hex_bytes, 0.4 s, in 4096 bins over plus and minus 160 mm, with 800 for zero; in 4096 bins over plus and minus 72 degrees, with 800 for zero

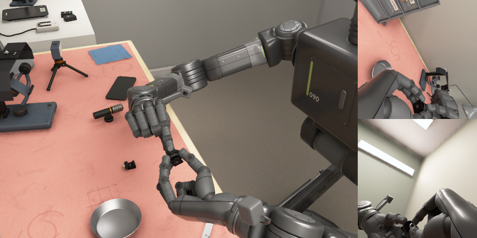R -17 393 462, 33 30 -89, -11 -93 -36, 0, tips 13 37 124, 16 55 126, 7 45 63, -10 43 56, -22 42 51. L -5 402 435, -33 -23 92, 84 -51 18, 14, tips 15 -30 124, 23 -59 125, 6 -61 125, -10 -43 56, -22 -42 51. Camera 616, 0 58 81, 100 0 0

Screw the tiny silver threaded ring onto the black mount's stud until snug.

80280B803809804B90FFF800800800800800800800800800800800800800800800800800800800800800FF6800800800800800800800800800800800800800800800
